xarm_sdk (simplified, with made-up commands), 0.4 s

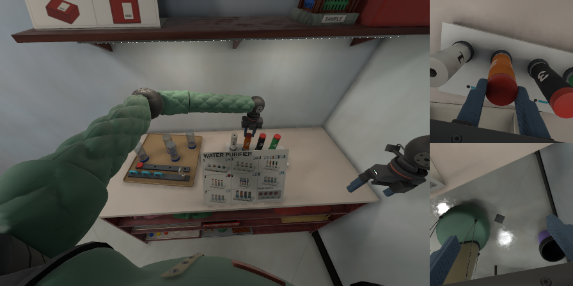R 438 -500 316, 0 0 -100, 0 -100 0, 110. L 816 -120 178, 0 0 -100, 5 -100 0, 36. Base. Head 7 47. Camera 140 3 818, 67 8 -74, 12 -99 0
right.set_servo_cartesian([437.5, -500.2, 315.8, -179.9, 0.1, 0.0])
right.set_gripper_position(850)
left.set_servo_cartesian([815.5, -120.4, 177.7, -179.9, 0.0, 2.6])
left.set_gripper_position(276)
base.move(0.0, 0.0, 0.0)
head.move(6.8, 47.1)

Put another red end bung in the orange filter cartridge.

right.set_servo_cartesian([438.2, -500.3, 315.7, -180.0, 0.1, 0.0])
left.set_servo_cartesian([816.0, -120.7, 176.7, -179.9, 0.0, 2.6])
left.set_gripper_position(422)
